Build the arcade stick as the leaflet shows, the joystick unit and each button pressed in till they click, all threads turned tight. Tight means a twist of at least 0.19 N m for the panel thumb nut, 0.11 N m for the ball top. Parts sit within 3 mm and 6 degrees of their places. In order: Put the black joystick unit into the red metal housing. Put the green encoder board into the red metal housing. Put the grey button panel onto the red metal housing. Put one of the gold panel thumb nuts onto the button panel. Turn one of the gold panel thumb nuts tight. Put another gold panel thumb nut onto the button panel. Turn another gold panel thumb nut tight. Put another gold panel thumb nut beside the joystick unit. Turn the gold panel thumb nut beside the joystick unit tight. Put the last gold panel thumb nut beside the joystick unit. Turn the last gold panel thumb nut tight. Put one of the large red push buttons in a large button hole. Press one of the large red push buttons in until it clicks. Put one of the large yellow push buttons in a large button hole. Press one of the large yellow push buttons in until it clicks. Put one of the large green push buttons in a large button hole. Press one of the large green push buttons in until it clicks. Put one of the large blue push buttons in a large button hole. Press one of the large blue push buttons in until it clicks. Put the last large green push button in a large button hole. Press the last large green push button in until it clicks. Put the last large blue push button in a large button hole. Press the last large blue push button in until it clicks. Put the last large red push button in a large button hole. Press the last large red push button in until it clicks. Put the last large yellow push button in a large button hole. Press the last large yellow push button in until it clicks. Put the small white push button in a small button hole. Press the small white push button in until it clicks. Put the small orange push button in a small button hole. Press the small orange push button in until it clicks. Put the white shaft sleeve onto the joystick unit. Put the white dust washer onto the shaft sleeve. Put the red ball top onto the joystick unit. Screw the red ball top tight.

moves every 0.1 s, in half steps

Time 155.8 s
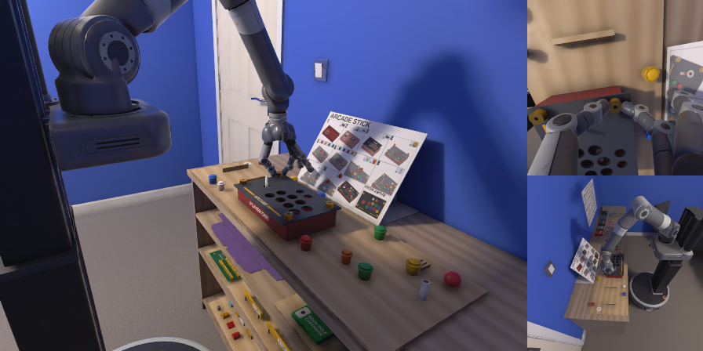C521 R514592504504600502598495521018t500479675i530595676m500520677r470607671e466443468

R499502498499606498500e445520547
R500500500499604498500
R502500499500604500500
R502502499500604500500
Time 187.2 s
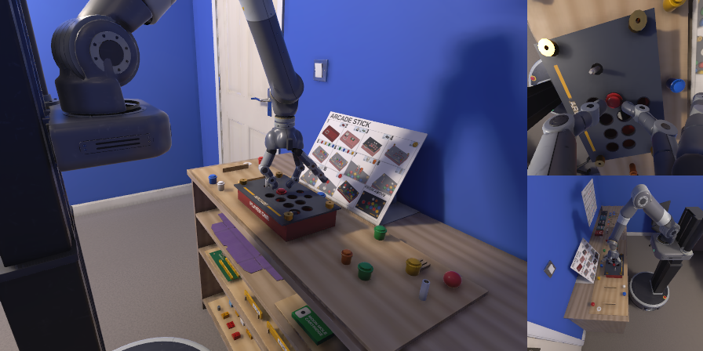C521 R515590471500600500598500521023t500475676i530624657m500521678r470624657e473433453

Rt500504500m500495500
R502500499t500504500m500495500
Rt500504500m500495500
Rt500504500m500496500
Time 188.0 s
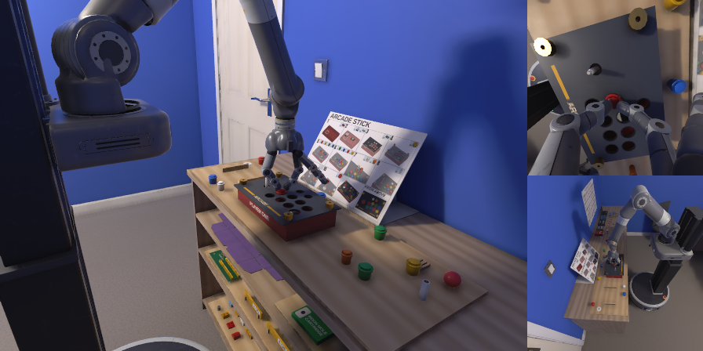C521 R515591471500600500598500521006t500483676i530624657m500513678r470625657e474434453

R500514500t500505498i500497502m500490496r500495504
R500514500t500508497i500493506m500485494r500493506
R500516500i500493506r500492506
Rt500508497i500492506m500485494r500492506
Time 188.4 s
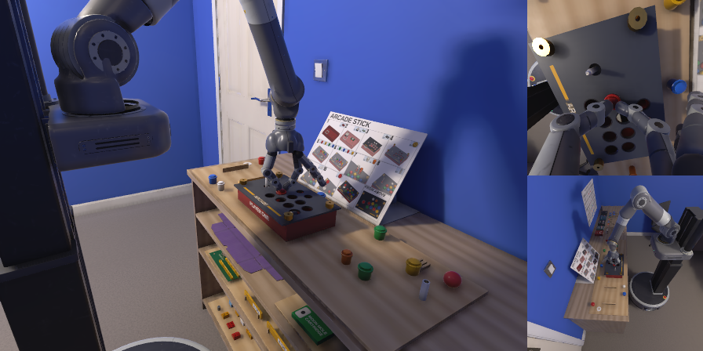C521 R515592471500600500598500521003t500484675i530618663m500510677r470617663e475435454

Ri500492506r500492506
Ri500492506r500492505
Ri500492505r500492505
R497514499i500492505r500492505
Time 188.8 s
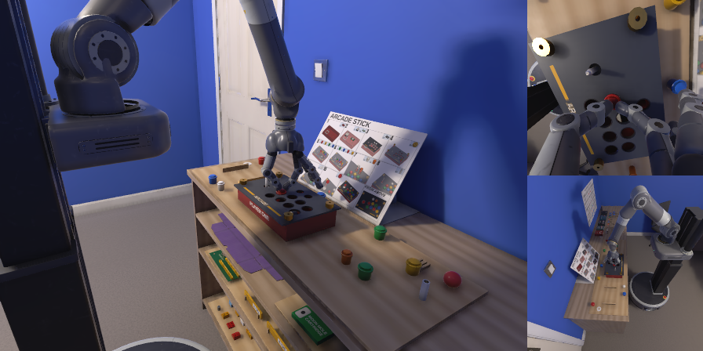C521 R515592471500600500598500521003t500484675i530608670m500510677r470607670e475435454

R497506499i500494504r500492505
R499496503500502500500i500495503r500493504
R503478517500512500500t500501499i500502499m500494497r500502499
R509462539500526500500t500489501i500511492m500511500r500515490
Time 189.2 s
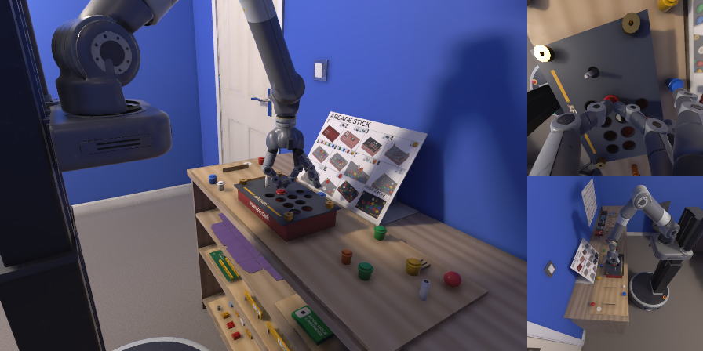C521 R516589474500600500599500515000t500485674i530605672m500506675r470603673e473434454

R518466569499542498500t500480501i500518487m500526502r500518488
R523484589500558500500t500481502i500514490m500525503r500516489
R527494603500566500500i500512491r500511491
R528500605500568500500t500494500
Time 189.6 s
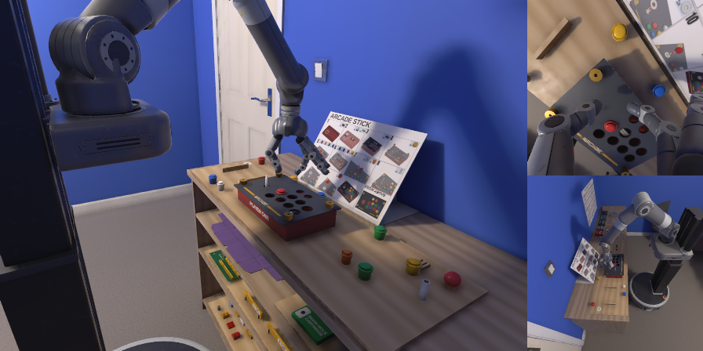C521 R521585494500600500595500470042t500466676i530623659m500532678r470622660e465438465

R526506606500568500500r500502498
R527516603499566498500i500502498r500503497
R526530594499562498500m500501500r500503497
R522540583502554499500r500505496
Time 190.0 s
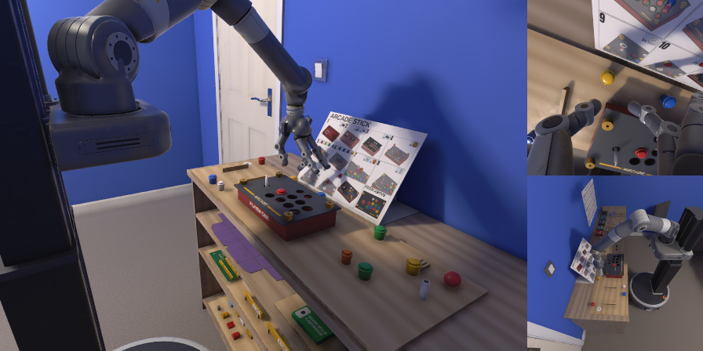C521 R527590515499600499570500428045t500464676i530623659m500533678r470619662e460455480

R517536560503540498500i500503497r500503497
R513524537502524496500
R505510516502512499500r500505496
Rr500505496
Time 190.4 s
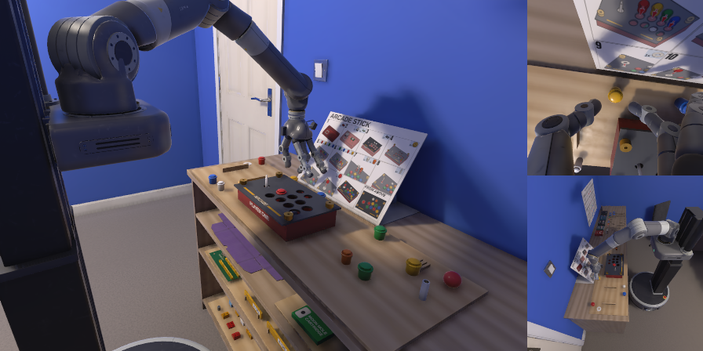C521 R529594523500600499557500418046t500464676i530623659m500533678r470620661e460465484

hold
Rr500503497
R500502500
R500508500
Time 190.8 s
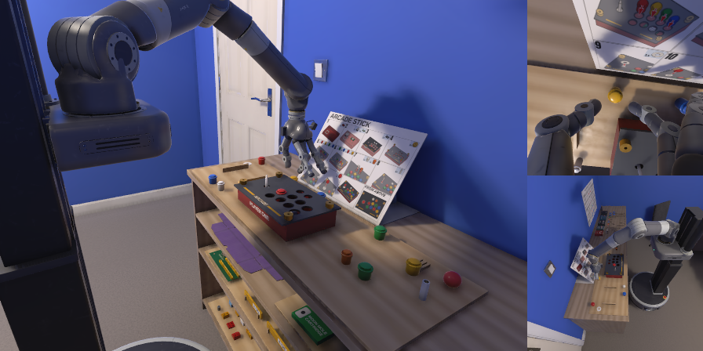C521 R529594523500600500557500418046t500464676i530623659m500533678r470624657e460465484

R502516499
R502528499
R502538499
R502538499
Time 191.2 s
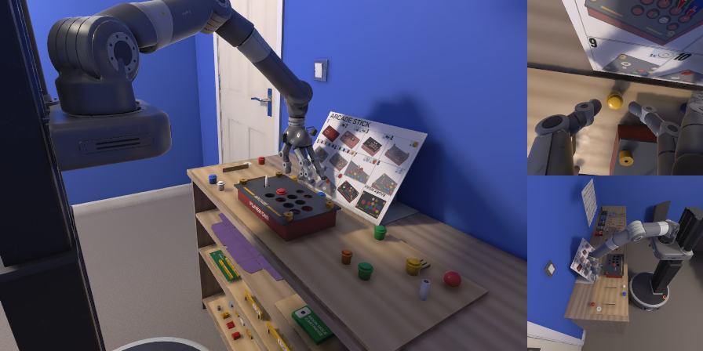C521 R529601522500600500557500418046t500464676i530623659m500533678r470624657e462469485

R500532500t500504500i500502498m500495500
R500520500t500505500m500494500
R499512498502498499500
Rt500505500m500494500
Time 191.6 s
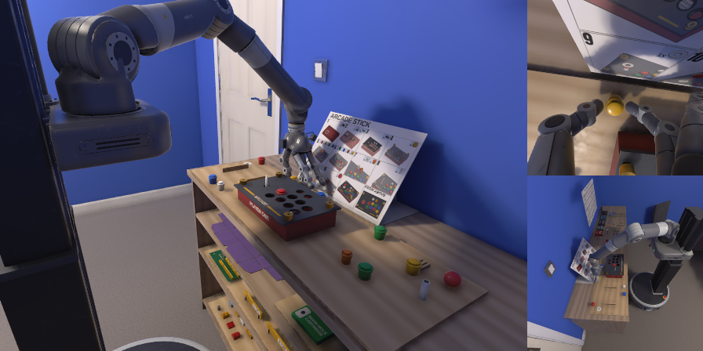C521 R529605522500600500558500418036t500469676i530622660m500528678r470624657e463473486

R500500500500500500500t500505500m500494500
Rt500505500m500494500
Rt500501500m500498499
Rt500503499i500502498m500493498r500498502
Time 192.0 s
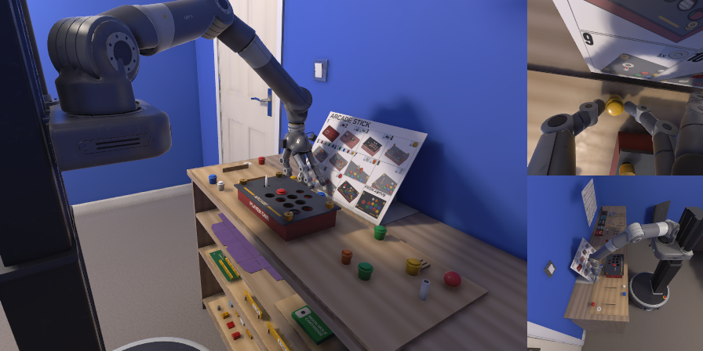C521 R529605522500600500558500418030t500471676i530621660m500525679r470624657e463473486

Rt500507498i500498501m500488496r500493506
R500498500t500509497i500494505m500485495r500493506
R499490498500502500500t500509497i500493506r500492506
R500478496t500510497i500494504m500485495r500492506
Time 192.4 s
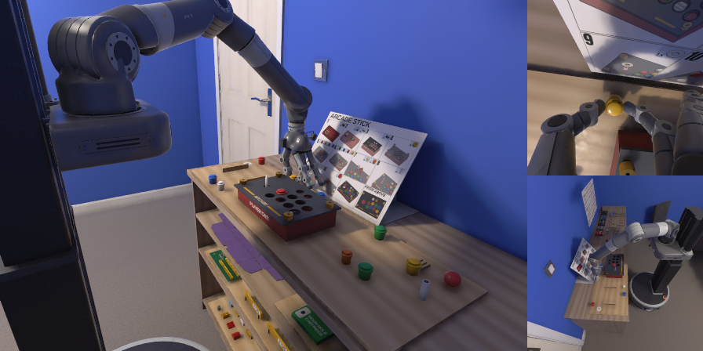C521 R529604522500600500557500418028t500472676i530613667m500523678r470616664e463472485

R499456487500504500500i500495503r500492506e482466497
R498436473500510500500i500495503r500492505
R495426456500518500500i500493504r500492505
R493428439498524501500i500492505r500492505
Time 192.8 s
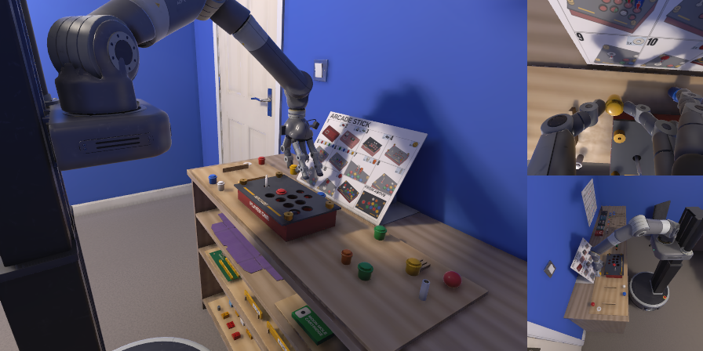C521 R528590515500600501548501412028t500472676i530606671m500523678r470606671e458461483

R492448421498528501500i500493504r500492505
R490470406498534501500
R487488398498540501500
R489496392498542501500i500497501
